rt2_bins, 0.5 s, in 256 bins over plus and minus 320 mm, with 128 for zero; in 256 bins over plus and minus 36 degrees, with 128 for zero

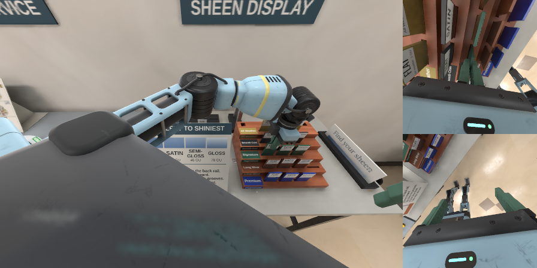R 317 -235 344, 0 0 -100, 1 -100 0, 110. L 530 -13 152, 0 0 -100, -83 -56 0, 5. Base. Head 33 47. Camera 84 44 588, 57 38 -73, 55 -83 0

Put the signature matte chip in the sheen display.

0 128 128 128 128 128 128 0 128 128 124 128 128 128 254 128 128 128 128 128
